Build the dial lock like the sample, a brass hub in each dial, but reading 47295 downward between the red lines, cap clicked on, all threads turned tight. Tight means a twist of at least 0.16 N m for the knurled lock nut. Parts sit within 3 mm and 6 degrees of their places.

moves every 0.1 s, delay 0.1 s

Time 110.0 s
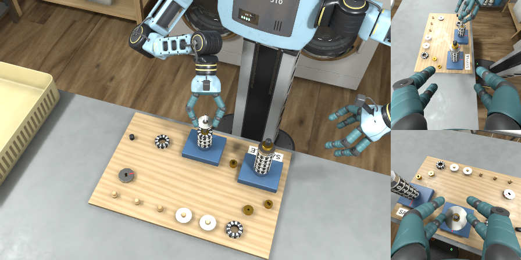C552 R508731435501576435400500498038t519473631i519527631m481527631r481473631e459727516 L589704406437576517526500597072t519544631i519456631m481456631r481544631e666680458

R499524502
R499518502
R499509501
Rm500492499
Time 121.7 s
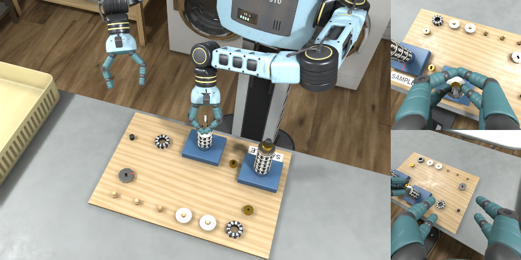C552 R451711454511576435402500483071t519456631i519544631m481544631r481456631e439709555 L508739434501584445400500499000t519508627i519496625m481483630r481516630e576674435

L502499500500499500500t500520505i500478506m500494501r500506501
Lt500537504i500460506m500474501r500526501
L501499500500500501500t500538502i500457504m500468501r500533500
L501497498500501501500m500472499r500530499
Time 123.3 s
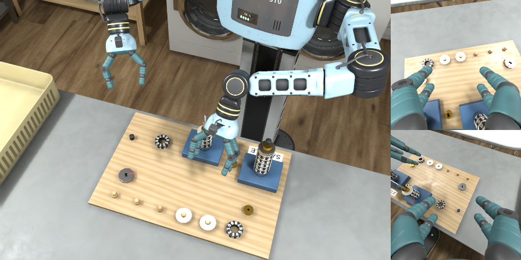C552 R451711454511575435402500483071t519456631i519544631m481544631r481456631e439709555 L513731399470581449414500551085t519550631i519450631m481450631r481550631e603670427

L521522455498523502500
L521525458498523502500
L521526459498523503500
L521529462498523503500
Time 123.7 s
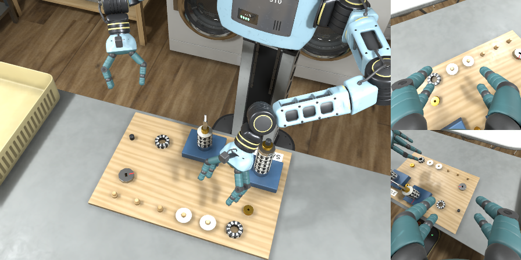C552 R452711454511575435402500483071t519456631i519544631m481544631r481456631e439709555 L519738384455579457431500573084t519550631i519450631m481450631r481550631e615676427

L521531464498523503500
L518531468498522503500
L515529474498519503500
L511524483498514502500
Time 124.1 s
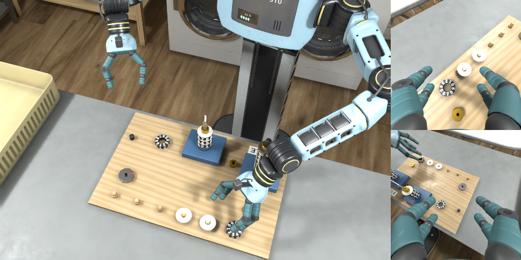C552 R452711454511576435402500483071t519456631i519544631m481544631r481456631e439709555 L525749372443577470453499588084t519550631i519450631m481450631r481550631e619684427

L507519491499509501500
L504514497499505500500
L501510500
L501507501
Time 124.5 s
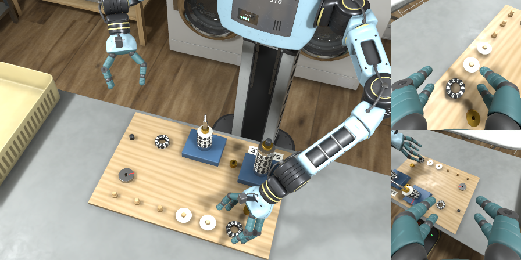C552 R452711454511576435402500483071t519456631i519544631m481544631r481456631e439709555 L528756368439576476463500593084t519550631i519450631m481450631r481550631e619691428

L501506501
L501505500
hold
L500502501
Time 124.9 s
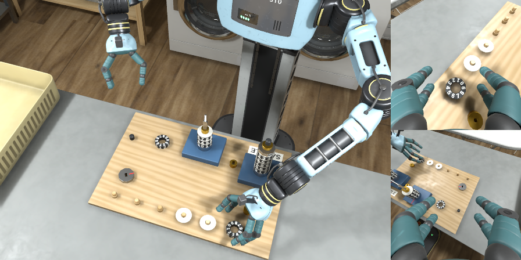C552 R452711454511576435402500483071t519456631i519544631m481544631r481456631e439709555 L528758368439576476463500593084t519550631i519450631m481450631r481550631e618692428

hold
L501500502
hold
hold
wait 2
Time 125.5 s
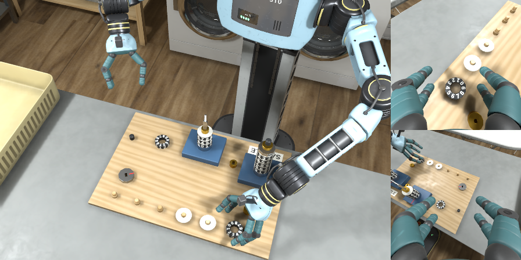C552 R452711454511576435402500483071t519456631i519544631m481544631r481456631e439709555 L527759368439576476463500593084t519550631i519450631m481450631r481550631e618693428

hold
L500499501
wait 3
L501502501t500489500i500511500m500511500r500489500
L500505502
L500510502500501500500t500489500i500511500m500511500r500489500
L500512502t500489500i500511500m500511500r500489500
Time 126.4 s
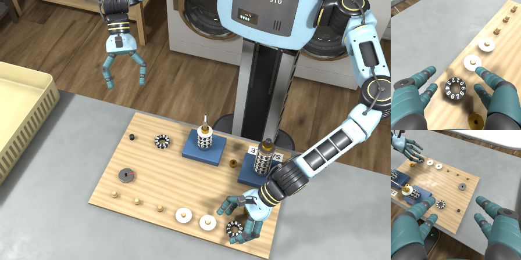C552 R452711454511576435402500483071t519456631i519544631m481544631r481456631e439709555 L527760368439576476463500593067t519541631i519458632m481458631r481542631e617693428

L501511501t500489500i500511500m500512500r500489500
L501509501t500488500i500512500m500512500r500488500
Lt500496499i500506499m500506499r500494499
Lt500486496i500522494m500522494r500478494
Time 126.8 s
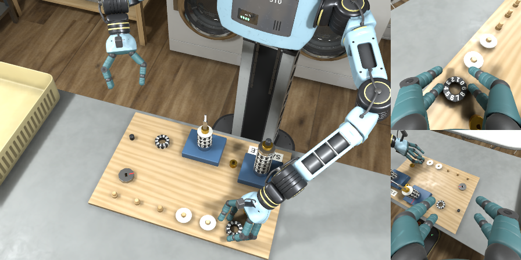C552 R452711454511576435402500483071t519456631i519544631m481544631r481456631e439709555 L527764369439576476464500593042t519528632i519470632m481470631r481530632e616696428

L501500500t500475490i500537484m500537484r500463484
Lt500475490i500536483m500539482r500461482
Lt500509504i500488504m500503501r500497501
L501499501t500517507i500477509
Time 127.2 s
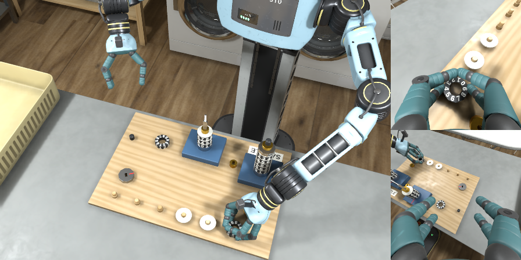C552 R452711454511576435402500483071t519456631i519544631m481544631r481456631e439709555 L527764368439576476464500593000t519509624i519498622m481472630r481528631e616696428

L501494501m500504501r500496501
L501489502
L499479506500498501500m500506499r500494499
L497471513500496501500m500507499r500493499
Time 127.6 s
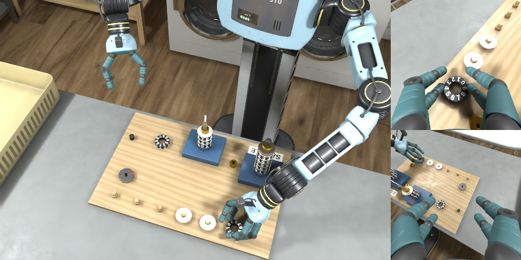C552 R452711454511576435402500483071t519456631i519544631m481544631r481456631e439709555 L527762368439576476464500593034t519525631i519476631m481471632r481529632e616695428

L493462525500493500500m500508498r500492498e511466497
L490457536500491500500
L488454544500490500500m500509498r500491498
L488454548501489500500m500510498r500490498
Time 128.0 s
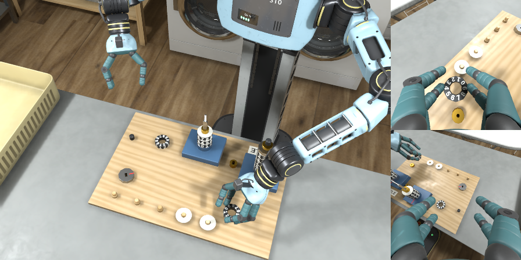C552 R452711454511576435402500483071t519456631i519544631m481544631r481456631e439709555 L524749377441575471456500590035t519525631i519475631m481471632r481529632e621685427

L487455551501489500500
L487456552501488500500m500511498r500489498
L487457553500487500500m500511497r500489497
L487458553500487500500m500512497r500488497
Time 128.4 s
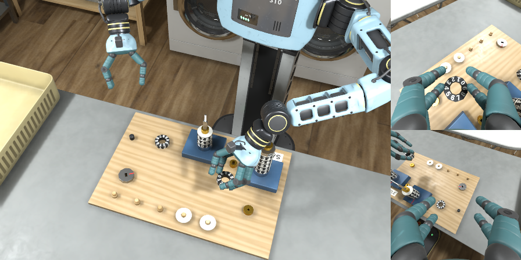C552 R452711454511576435402500483071t519456631i519544631m481544631r481456631e439710555 L520734394445575463444500583035t519525631i519475631m481471632r481529632e623675428

L486460554500487500500
L486462556500487500500m500513497r500487497
L485466558500486500500m500514497
L485472560500486500500r500486496e458475504
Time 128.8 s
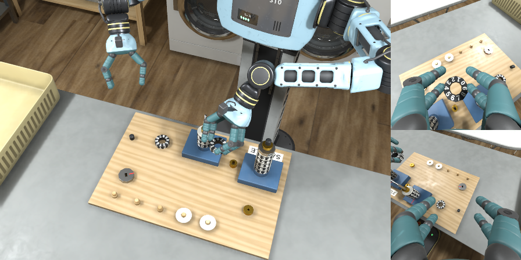C552 R452711454511576435402500483071t519456631i519544631m481544631r481456631e439710555 L514720412452575455432500573035t519525631i519475631m481471632r481529632e618668428

L484483559501486499500m500515496r500485496
L484495555501487499500
L487507541500490500500m500516496r500485496
L492514525500493500500r500484496
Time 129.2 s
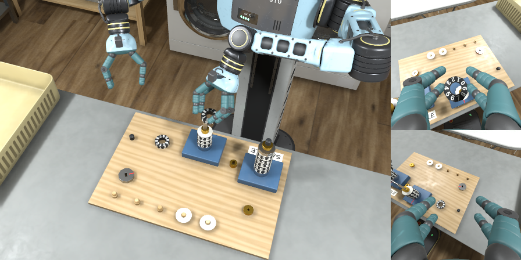C552 R451711454511576435402500483071t519456631i519544631m481544631r481456631e439709555 L508715431460575448421500561035t519525631i519475631m481471631r481528631e602660430

L497517511m500517496
L501517504r500483496
L502515502m500518495r500482495
L502512501
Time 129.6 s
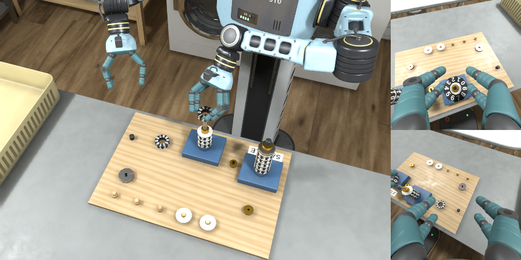C552 R451711454511576435402500483071t519456631i519544631m481544631r481456631e439709555 L507721435463575446418500557035t519525631i519475631m481471632r481528631e594662431

L501508501m500519495
L501506501r500481495
Lm500520495
Lm500520494r500480494
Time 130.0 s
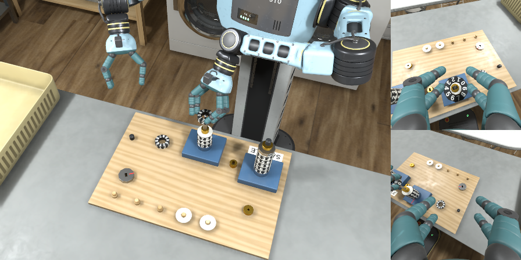C552 R451711454511575435402500483071t519456631i519544631m481544631r481456631e439709555 L507724435463575446418500557035t519525631i519475631m481472631r481528631e593664430

Lm500521494
Lr500479494
Lm500522494
Lr500478494
Lm500523493
Lr500477493
Lm500524493
Lr500476493
L501500500t500505500i500495500m500520494r500481494
L501506499t500508500i500492500m500516495r500484495
L501514499m500515495r500485495
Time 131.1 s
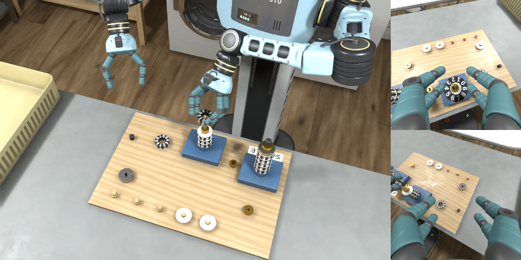C552 R451711454511575435402500483071t519456631i519544631m481544631r481456631e439709555 L507724435463576446418500557039t519528631i519473631m481472631r481528631e593664430

L502523499m500514495r500486495
L502528500m500513495r500487496
L502526500m500512496r500488496
L501521501r500488497
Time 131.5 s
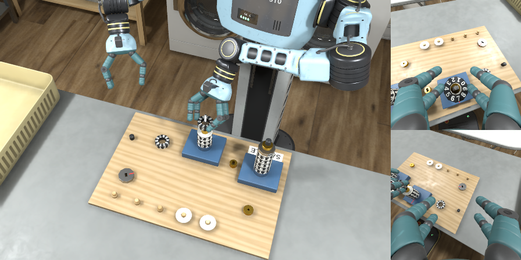C552 R451711454511576435402500483071t519456631i519544631m481544631r481456631e439709555 L507732435463576446418500557050t519533631i519467631m481472630r481529630e592667430

L501516501m500511497r500489497
L501512501m500510498r500490498
L502507501m500509498r500491498
L502503501m500508499r500492499
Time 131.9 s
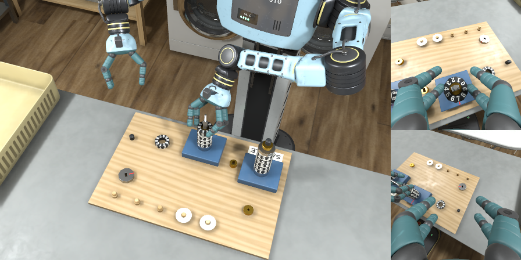C552 R451711454511576435402500483071t519456631i519544631m481544631r481456631e439709555 L506738435463575446418500557050t519533631i519467631m481471630r481529630e590671429

Lm500507499r500493499
hold
Lm500506499r500494499
Lr500495500
Lm500505500r500496500
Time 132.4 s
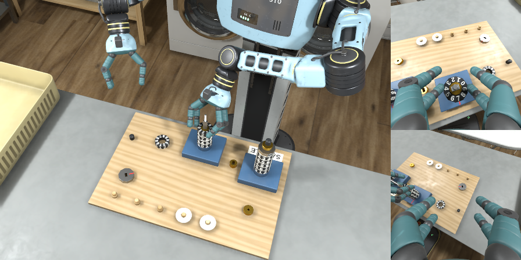C552 R451711454511576435402500483071t519456631i519544631m481544631r481456631e439709555 L507739435463576446418500557050t519533631i519467631m481471630r481529630e590671429

Lm500504500r500497500
L502499500m500503500
Lm500502500r500498500
Lr500499500
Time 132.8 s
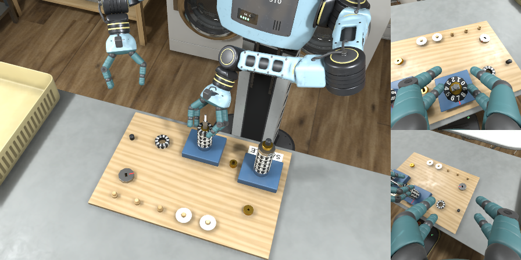C552 R451711454511576435402500483071t519456631i519544631m481544631r481456631e439709555 L507739435463576446418500557050t519533631i519467631m481470631r481530631e590671429

Lm500501500
Lr500500499
Lm500499500
Lt500510500i500490500m500489500r500511500
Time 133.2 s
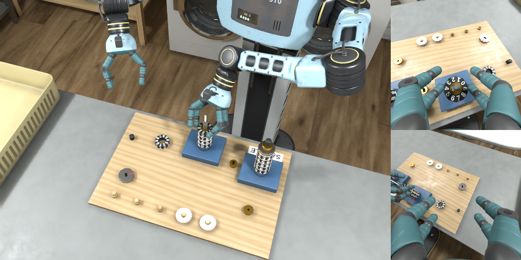C552 R451711454511576435402500483071t519456631i519544631m481544631r481456631e439709555 L507738435463576446418500557050t519533631i519467631m481470631r481530631e590671429

Lt500517500i500482500m500478500r500522500
L500498499i500484500
L497494496m500487500r500513500
L492487488500502500500m500495500r500504500
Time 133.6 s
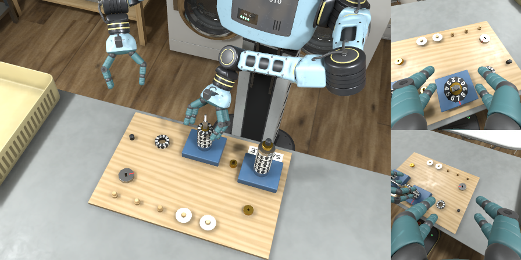C552 R451711454511575435402500483071t519456631i519544631m481544631r481456631e439709555 L507738434463576446418500557080t519549631i519452631m481452631r481549631e590671429

L486478478500504500500m500499500
L483474466500507500500e511489499
L483476454500510501500e515491498
L489486445500512501500e520497496
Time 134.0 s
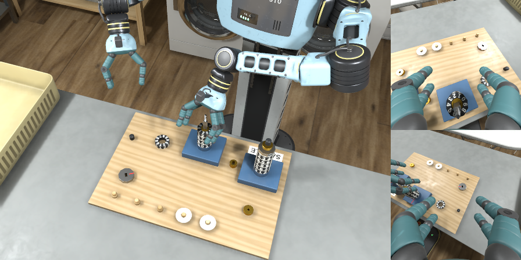C552 R451711454511575435402500483071t519456631i519544631m481544631r481456631e439709555 L501732426460576448421501561084t519550631i519450631m481449631r481551631e592669429

L497500440500514501500
L506513439499515501500
L512523440499515501500
L515529442499516501500
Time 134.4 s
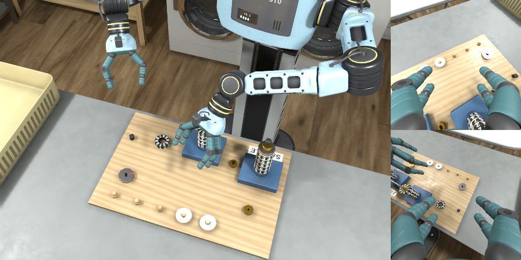C552 R451711454511575435402500483071t519456631i519544631m481544631r481456631e439709555 L500732406452576456432500574084t519550631i519450631m481449631r481551631e600669428

L517532444500517501500
L517533446500518501500
L516534447500519501500
L514533452499518501500
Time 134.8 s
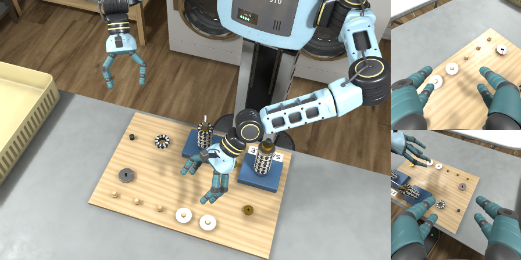C552 R451711454511575435402500483071t519456631i519544631m481544631r481456631e439709555 L505743387444576467449499586084t519550631i519450631m481449631r481551631e606676426

L511531461499516501500
L508526473499512500500
L506521485499507500500
L503515494499504500500
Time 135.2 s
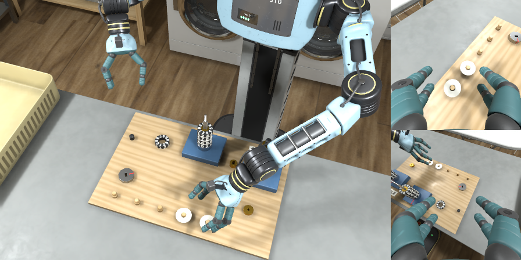C552 R452711454511576435402500483071t519456631i519544631m481544631r481456631e439709555 L508753374439576477465500594084t519550631i519450631m481449631r481551631e604688427

L501511499
L501509500
L501507500
L502505501
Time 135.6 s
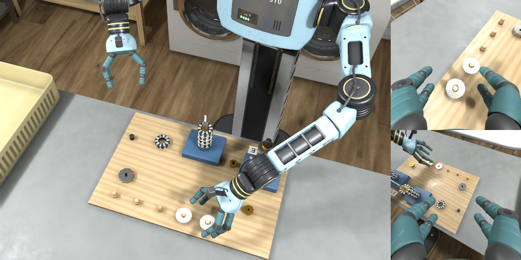C552 R452711454511576435402500483071t519456631i519544631m481544631r481456631e439709555 L509757373438575478467500595084t519550631i519450631m481449631r481551631e603692427

L501503501
L501502502
hold
hold
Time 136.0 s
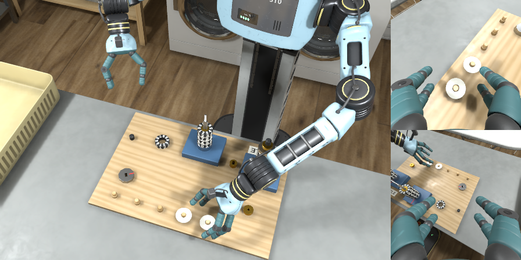C552 R452711454511576435402500483071t519456631i519544631m481544631r481456631e439709555 L509759373438575478467500594084t519550631i519450631m481449631r481551631e602693427

L501499501
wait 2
L501501501t500490500i500510500m500510500r500490500
L502505501t500489500i500512500m500511500r500488500
L502509501t500489500i500511500m500511500r500489500
L501512501t500489500i500511500m500511500r500489500
